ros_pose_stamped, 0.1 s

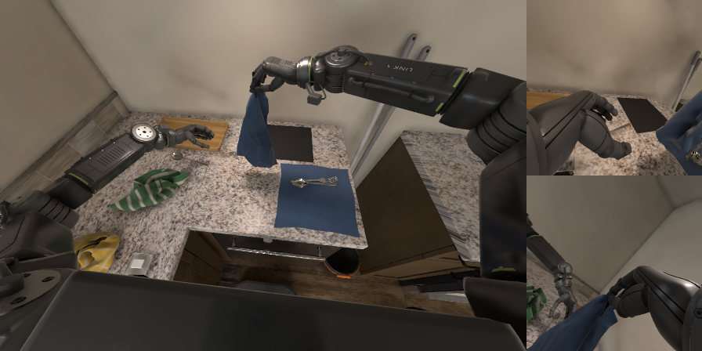R 576 70 1292, 14 63 -76, 17 74 65, 0, tips 15 45 100, 19 50 106, 2 43 104, -10 41 103, -24 42 92. L 590 257 1086, 0 -84 -54, -100 0 0, 47, tips 13 -9 105, 17 -69 106, 3 -70 105, -11 -70 102, -23 -72 92. Base. Head 6 54. Camera 127 9 1541, 58 6 -81, 10 -100 0
right_pose: {position: {x: 0.5765, y: 0.0702, z: 1.2922}, orientation: {x: 0.105, y: 0.933, z: 0.343, w: 0.036}}
right_gripper: {position: 0.0000}
right_thumb: {thumb_x: 0.0145, thumb_y: 0.0451, thumb_z: 0.0996}
right_index: {index_x: 0.0189, index_y: 0.0498, index_z: 0.1063}
right_middle: {middle_x: 0.0022, middle_y: 0.0434, middle_z: 0.1040}
right_ring: {ring_x: -0.0104, ring_y: 0.0405, ring_z: 0.1025}
right_little: {little_x: -0.0237, little_y: 0.0420, little_z: 0.0918}
left_pose: {position: {x: 0.5896, y: 0.2575, z: 1.0855}, orientation: {x: 0.620, y: -0.620, z: 0.340, w: 0.339}}
left_gripper: {position: 0.0475}
left_thumb: {thumb_x: 0.0127, thumb_y: -0.0093, thumb_z: 0.1046}
left_index: {index_x: 0.0174, index_y: -0.0693, index_z: 0.1056}
left_middle: {middle_x: 0.0033, middle_y: -0.0695, middle_z: 0.1053}
left_ring: {ring_x: -0.0108, ring_y: -0.0696, ring_z: 0.1019}
left_little: {little_x: -0.0232, little_y: -0.0720, little_z: 0.0919}
base: {forward: 0.0000, left: 0.0000, turn_left: 0.000}
head: {pan: 0.100, tilt: 0.948}

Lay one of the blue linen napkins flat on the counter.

right_pose: {position: {x: 0.5763, y: 0.0700, z: 1.2923}, orientation: {x: 0.104, y: 0.933, z: 0.343, w: 0.035}}
right_thumb: {thumb_x: 0.0170, thumb_y: 0.0651, thumb_z: 0.0860}
right_index: {index_x: 0.0163, index_y: 0.0269, index_z: 0.0956}
right_middle: {middle_x: 0.0037, middle_y: 0.0360, middle_z: 0.1001}
right_little: {little_x: -0.0236, little_y: 0.0420, little_z: 0.0918}
left_pose: {position: {x: 0.5815, y: 0.2305, z: 1.0825}, orientation: {x: 0.617, y: -0.623, z: 0.339, w: 0.341}}
left_gripper: {position: 0.0540}
left_thumb: {thumb_x: 0.0127, thumb_y: -0.0073, thumb_z: 0.1046}
left_index: {index_x: 0.0174, index_y: -0.0713, index_z: 0.1056}
left_middle: {middle_x: 0.0033, middle_y: -0.0715, middle_z: 0.1053}
left_ring: {ring_x: -0.0108, ring_y: -0.0716, ring_z: 0.1019}
left_little: {little_x: -0.0232, little_y: -0.0740, little_z: 0.0919}
base: {forward: -0.0001, left: 0.0000, turn_left: 0.000}
